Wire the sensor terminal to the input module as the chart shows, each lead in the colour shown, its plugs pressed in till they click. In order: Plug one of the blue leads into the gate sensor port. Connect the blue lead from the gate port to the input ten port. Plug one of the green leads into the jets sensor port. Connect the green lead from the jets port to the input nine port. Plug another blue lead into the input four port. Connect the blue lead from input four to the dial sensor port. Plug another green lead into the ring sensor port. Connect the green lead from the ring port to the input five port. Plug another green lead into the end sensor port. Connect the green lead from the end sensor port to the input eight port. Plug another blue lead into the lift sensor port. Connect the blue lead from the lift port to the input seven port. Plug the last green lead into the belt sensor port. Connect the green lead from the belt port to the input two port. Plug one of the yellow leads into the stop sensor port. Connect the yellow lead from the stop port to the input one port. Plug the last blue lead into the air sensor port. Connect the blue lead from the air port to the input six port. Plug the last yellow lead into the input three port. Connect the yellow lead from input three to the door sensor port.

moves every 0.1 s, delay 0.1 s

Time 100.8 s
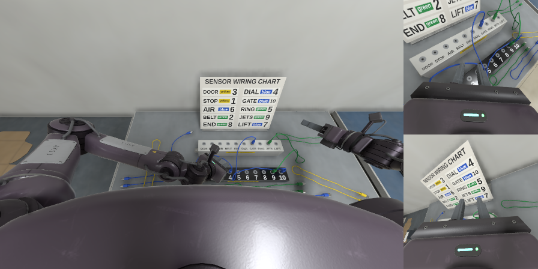C560 R608613328469546583584554501029e601594201 L521639303556571544575480437029e402583292 E500560

R529507492501521511500 L484487534484483488500
R527507492502518511500 L485489532484483488500
R516504495501511507500 L484491530484482488500
L484493528484482488500
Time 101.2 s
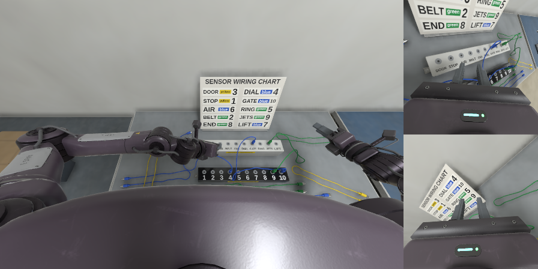C560 R620616325487541590570568479029e592599197 L514634318557571542582453467029e395581287 E500560

L485495527484482489500
L485497525484482489500
L486498523484482489500
L486498522484482489500
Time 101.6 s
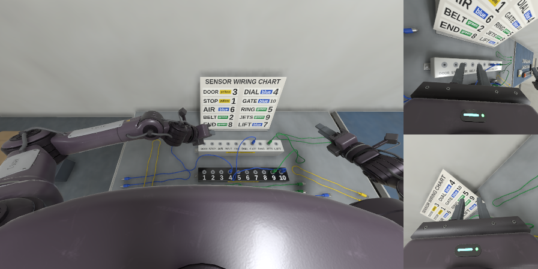C560 R620616325488541590570568478029e593599197 L509632329558571540578437499029e393580285 E500560

L486499521484482489500e496497498
L486501520484482489500
L486501519484483489500
L486503517484483489500
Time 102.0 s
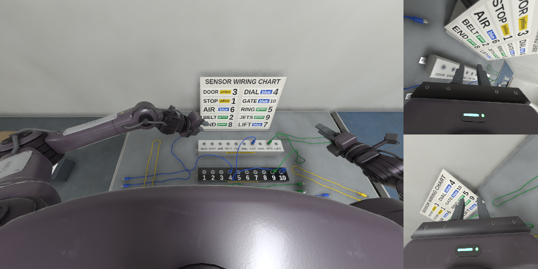C560 R620616325488541590570568478029e593599197 L502633340559571538559430540029e391580283 E500560

L486504515484482490500
L486505514483482490500
L486505513483482490500
L487507512484483490500
